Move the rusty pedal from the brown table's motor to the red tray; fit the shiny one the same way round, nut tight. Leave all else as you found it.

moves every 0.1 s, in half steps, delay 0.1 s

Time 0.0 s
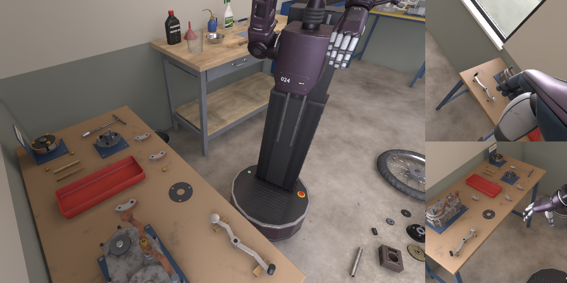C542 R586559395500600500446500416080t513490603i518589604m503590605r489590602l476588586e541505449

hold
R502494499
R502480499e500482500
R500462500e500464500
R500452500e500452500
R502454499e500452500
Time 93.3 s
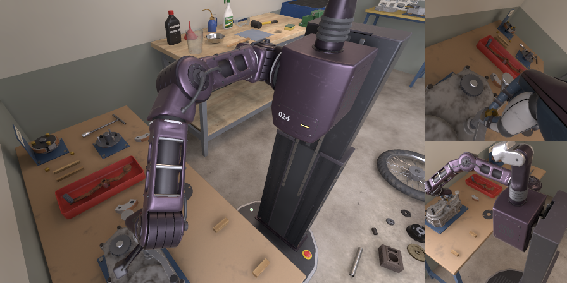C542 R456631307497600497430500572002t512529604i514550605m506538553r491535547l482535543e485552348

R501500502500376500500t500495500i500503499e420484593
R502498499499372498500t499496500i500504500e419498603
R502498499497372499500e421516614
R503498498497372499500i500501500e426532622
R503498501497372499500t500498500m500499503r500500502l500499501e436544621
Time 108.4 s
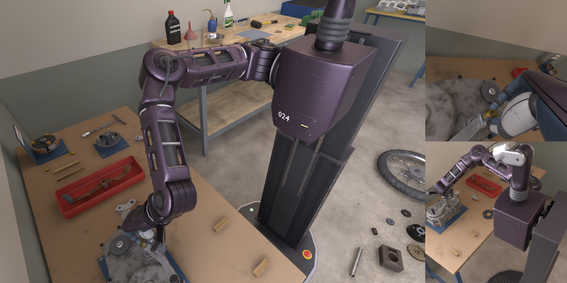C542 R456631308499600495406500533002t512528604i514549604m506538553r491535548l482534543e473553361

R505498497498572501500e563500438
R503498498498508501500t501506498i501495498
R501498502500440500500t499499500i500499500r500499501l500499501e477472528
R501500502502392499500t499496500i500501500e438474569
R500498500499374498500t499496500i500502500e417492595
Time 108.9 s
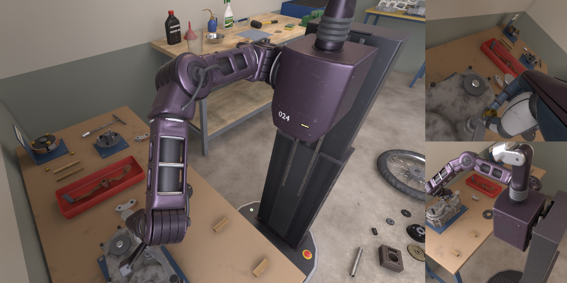C542 R456631308496600496423500564003t513528604i514550605m506538553r491535547l482535543e484550350

R502498499499372498500e419506603
R503498498497372499500e420524616
R504498500498374501500e429536620
R502498499497374499500t500500501i499502501m500499506r500499503l501499503e441542618
R500498500500374500500t500504501i499498501m500499509r500499507l501499507
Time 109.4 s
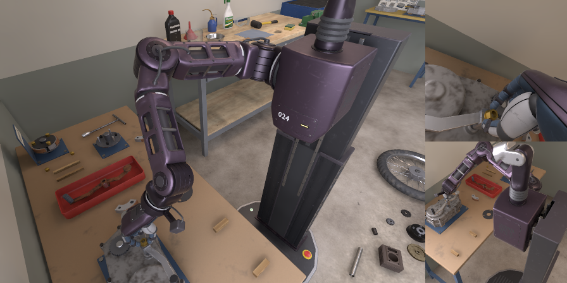C542 R456631307502600496406501467008t512524604i514552605m506538553r492535548l482534544e465552374

R501502502499374498500
R500498500497394499500t500506500i500494500l500500504
R499496498496428500500t500502499i500497499
R499496498498462501500t500507498i501491497l500500499
Rt501510497i502491497m500500498r500500498l500500498e499502503
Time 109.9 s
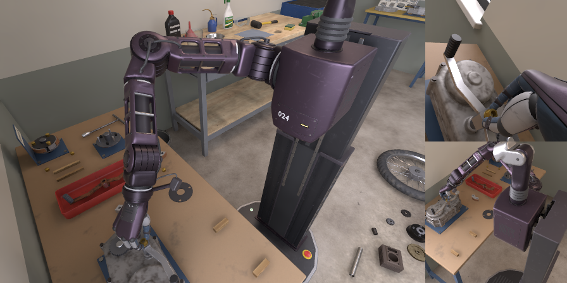C542 R456631308505600499468500405004t513527605i513551606m506537562r492534555l482533550e461552387

R502500499500510500500t501512496i502491497m500500497e495516507
R503500501500542500500t501513496i502491497r500500497l501500498e491532517
R503498501500566500500t501514495i502489496m500500497l501500498
R500498500498582501500t502512496i501490496r500500498
R502498499498598501500t502513496i501488496m500500497r500500498l500500498
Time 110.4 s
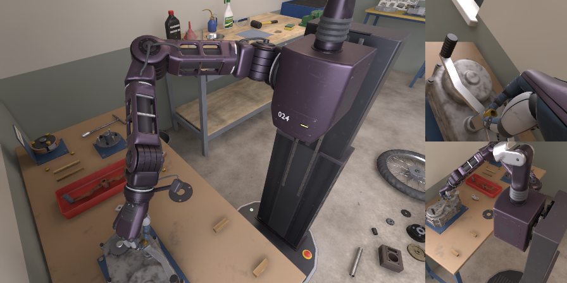C542 R456631308505600498453501412002t512528604i514549605m506537559r492534552l482533548e460556389

R502498499500616500500t503515495i501487495r500500498
R503500498500626500500t503516495i502486495m500500497r500500498l500500498e530502413
R504500500501628502500r500500498e549474390
R504500500501626502500i502487495m500500498r500501498l500501498e568454379
R503500501503626501500m500501498e577466383
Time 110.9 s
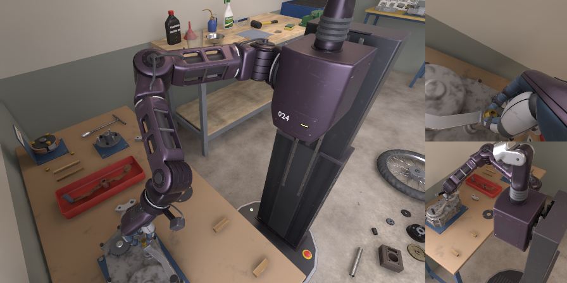C542 R456631308502600494401501484002t512528604i514548605m506537555r492533549l482533545e465557374

R503500501503628501500e586482389
R503500501503618501500e589494402
R503498498500586500500t504516494r500501499l500501499e574498424
R503498498500536500500t503511497i501491497
R502498499500466500500t500502499i500498499r499500500l500500501e494478510
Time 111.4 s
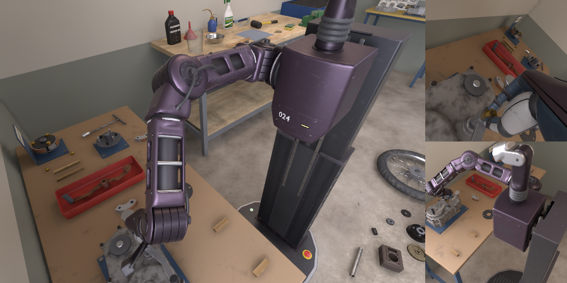C542 R456632308496600497430500572002t512529604i514549605m506538553r492534548l482534543e483553349

R501500502500410500500t500498500i500501500r500499501l500499501e452470553
R501500502500378500500t500496500i500503500e423482587
R502498499497374499500t500495500i500505500m500500501e420494600
R503498498497372499500t500495500i500505500m500498503r500500502l500500501e420514612
R503498498497370499500t500497500i499504500m500500505r500501504l501498502e423534622
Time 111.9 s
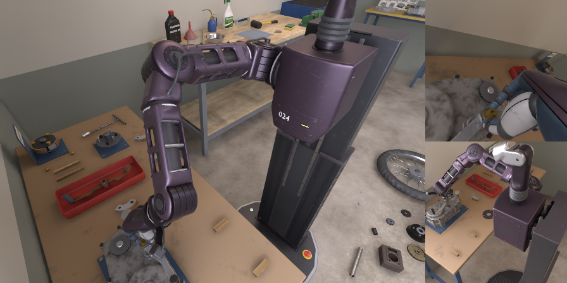C542 R456632308499600496401500517008t513525605i514552606m506538553r492534548l482534544e474549361

R503498501500372500500t500499500i499501500m500500505r500500504l501499504e434542622
R500498500498372501500t500506500i499495500m500500507r500500505l501500505e452534609
R501498502500374500500
R502498499499384498500i500494500e493476536
R501496497497414499500t500505500r500500501l500500501
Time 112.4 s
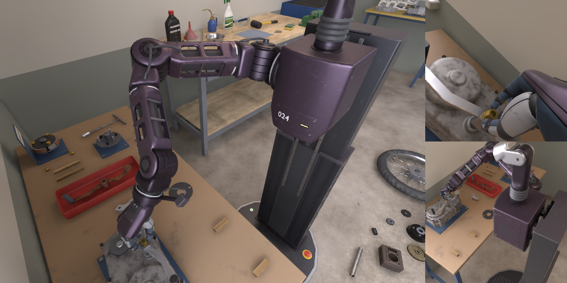C542 R456632308504600498437501423006t513526605i513553606m506537561r492534554l482533549e461555386

R500496496496448500500t500503499i501494498e501486506
R499496498496478500500t501510497i502490497m500500498r500500499l500500499
R500498500500498500500t501516494i502487495m500500497r500500497l500500498
R503500501502528499500t502517494e493526511
R503500501502556499500t501517494i502487495m500500497l501500498
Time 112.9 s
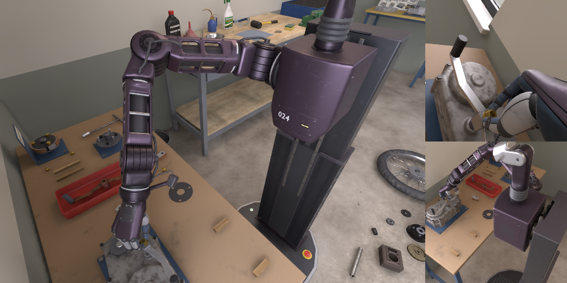C542 R456631308505600499473500404003t513527605i514549605m506537561r492534554l482533549e461552387

R500498500498576501500m500500497r500500498l501500498
R500500500499594503500t503516494r500500498
R502500499499610503500m500500497r500500498l500500498
R503500501500624500500e525510423
R504500500500626500500m500500498r500500498l500500498e541486400
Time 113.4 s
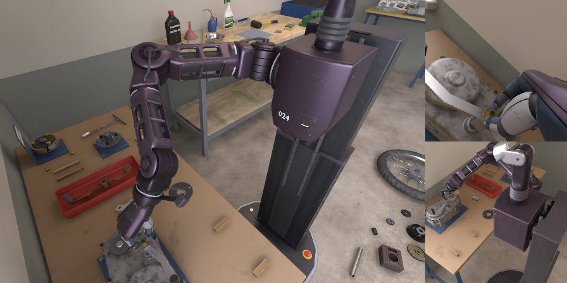C542 R456631308503600496421500438002t513528604i513549605m506537557r492534551l483533546e461559384

R504500500502628499500t502515495m500500498r500500498e562460380
R504500500503628501500e573462383
R503500501503630501500e582478387
R503502501503626501500t502514495i502489496m500500499l500501499e591490394
R504500500501600502500t501506499i501496499e581498413
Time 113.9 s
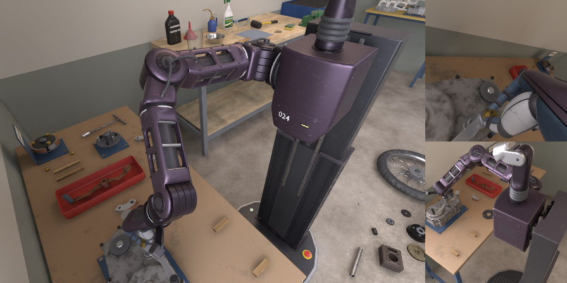C542 R456632308498600495407500537002t512528604i513548605m506537554r492534549l482533544e474553359

R505498497498564501500t499500500i500501500m500500501l500500501e559500442
R505498497498530501500t500497500i499503500m500500501l500499501
Rt500495500i499504500
hold
R503498501500500500500
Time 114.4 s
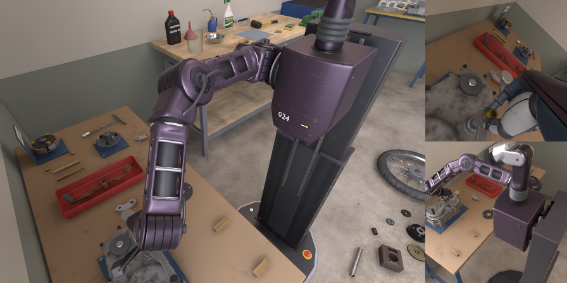C542 R456632308496600497437500578007t512525605i513552605m506537555r492534549l482533545e486553347

hold
R501500502500482500500
R499500503500440500500i500501500m500500501r500500502l500500501e470474532
R501500502502400499500m500499504r500500503e442470564
R503498501499378498500r500499503l500501503e419486591
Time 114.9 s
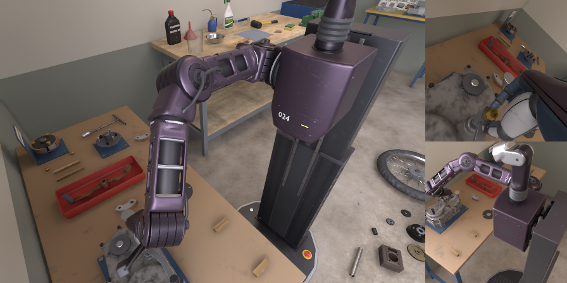C542 R456632308496600496426500568010t512523605i513554605m506537555r492534549l482533545e484551349

R502496499497374499500i500501500m499500503r499501504l500500503e420500598
R502498499497374499500m499501503e421518611
R502498499500372500500r500501503e426534620
R503500501498374501500m500500502r500500502l500500501e439540617
R501500502498374501500t500506500i500495500m500500502l501500502e456532602
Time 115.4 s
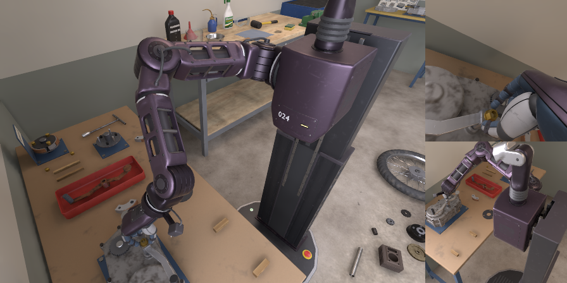C542 R456632307502600496404501472011t512523605i513556605m505537560r491534554l482533548e466552373

R501500502499376498500
R500500500499388498500i500494500e494476534
R499498498497420499500t500505500i500499500m500500501
R498496497497454502500t501504498i501494498e501490502
R499496498498480501500t501511496i502489496m500500498r500500498l500500498
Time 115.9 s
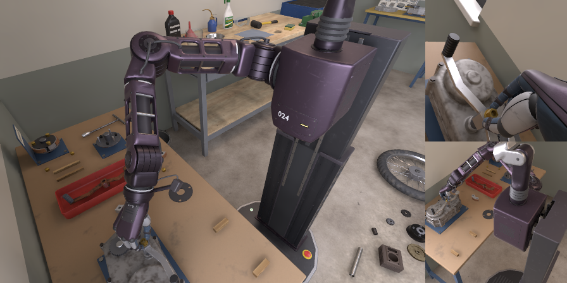C542 R456632308505600499466501406005t512527605i513552606m505537562r492534555l482533550e461551387

R500500500499502498500t502516494i503485494
R503502501502532499500t501513496i502490497m500500497r500500497e494524513
R503500501502560499500t501511497i501492498m500500497l501500498e491542512
R500498500500576500500t502507498i500495498r500500498
R500498500498594501500t503509497i500493497m500500497r500500498l501500498
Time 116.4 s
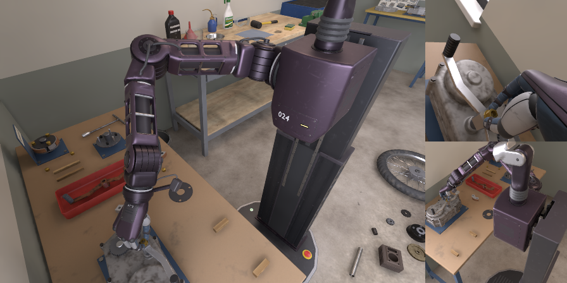C542 R456632308505600499457501410002t511528604i514549605m505537559r492534553l482533548e460556389

R502500499499612503500t502510497i501491497r500500498l500500498
R504500500501624502500t501512496i501490496m500500497r500500498e528502417
R504500500501626502500t502514496i502489496r500500498l500500498e546474392
R504500500501628502500t502515495i502487495m500500498r500500498e564456379
R504498500501630502500m500500498r500501498l500501498e575464379
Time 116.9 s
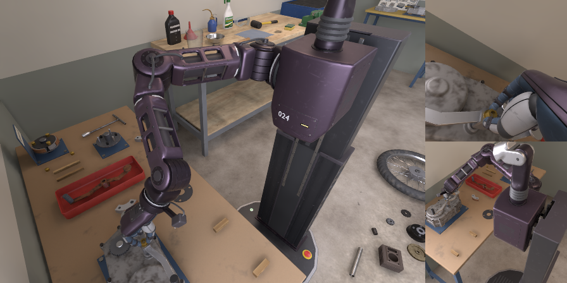C542 R456632308502600495403501477002t512528604i513549605m505537555r492534550l482533545e464558375

R503500501503628501500e582480390
R503500501503624501500t503515495m500501498e592490395
R504498500500596500500e580496414
R505498497498556501500t502512496i502490496r500501499l500501500e554496450
R503498498500486500500t501504499i501496499m500499501e508482498
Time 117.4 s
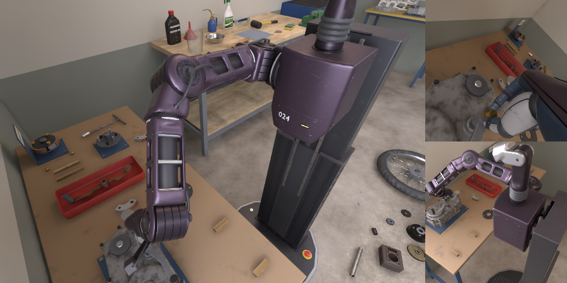C542 R456632308496600497428500569002t512528604i513549605m505538553r492535548l482534543e483553350

R501498502500424500500t500498500i500500499m500499501r500499500l500499500e463472540
R501500502500384500500t500496500i500502500r500499501l500499500e430478578
R502498499499374498500t499496500i499503500e419492599
R503498498499372498500e419510607
R503498498499372498500e423528617
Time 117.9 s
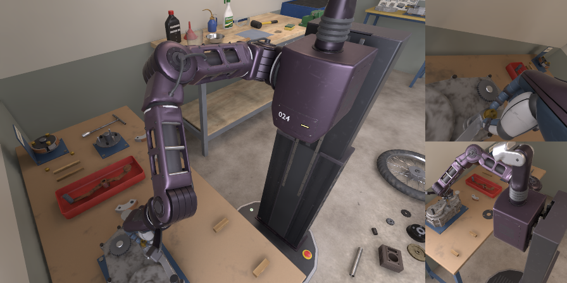C542 R456632308499600495403500523007t512525604i513552605m505537553r492534548l482534543e475549360

R503500501498372501500t500499500i500502500m500499504r500500503l501499502e432538621
R501498502498372501500t500505500i500496500m500499509r500500507l501499507e447538615
R501498502498376501500i500496500
R502500499499378498500
R499498498497404499500t500501500i500499500
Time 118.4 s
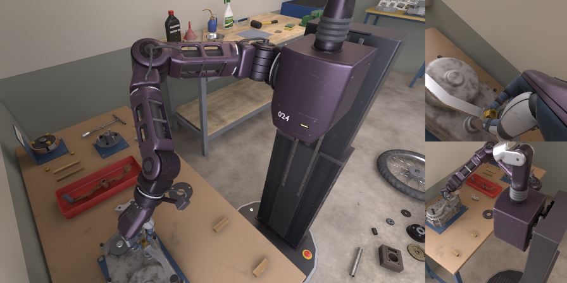C542 R456632308504600498432501427004t512527604i513552605m505536561r492534554l482532549e461555385

R499496498496438500500t501505499i501493498m500501500
R499496498498470501500t501511497i502488496m500500498r500500498l500500498
R499498498500490500500t502516494i503486494m500500497
R502500499502520499500t501511496i502491497r500500497l501500498e494518510
R503500501500550500500t501510497i501493498m500500497l501500498e489540520
